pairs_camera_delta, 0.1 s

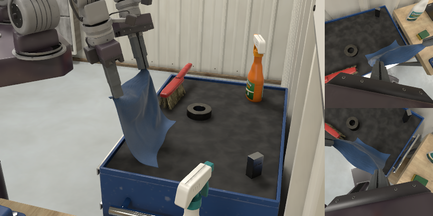R -115 -42 1006, 19 83 53, 47 40 -79, 2. L -58 -128 1180, 24 96 13, -81 27 -53, 3. Camera 626, 0 -89 -46

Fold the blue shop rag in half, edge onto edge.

R: position x=-30 y=-45 z=-7 rotation rx=+3.0 ry=+2.1 rz=-4.0 grip=+2 | L: position x=-30 y=-44 z=-6 rotation rx=-2.0 ry=+0.4 rz=-0.9 grip=+3
